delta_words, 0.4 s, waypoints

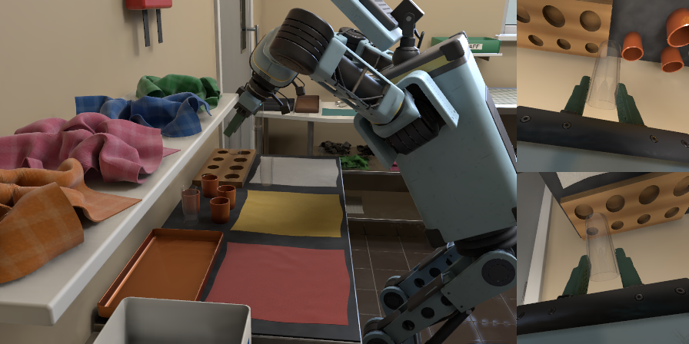R -13 321 1467, -57 82 7, -12 0 -99, 38. L -75 325 1234, -56 82 14, -26 -1 -97, 38. Base. Camera 498, 0 34 94, 100 1 0

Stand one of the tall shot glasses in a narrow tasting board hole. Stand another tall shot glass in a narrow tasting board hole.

R right 2 up 2 near 3 tipaway 0 close 5 L right 2 up 2 near 3 tipaway 0 close 6 B517490485
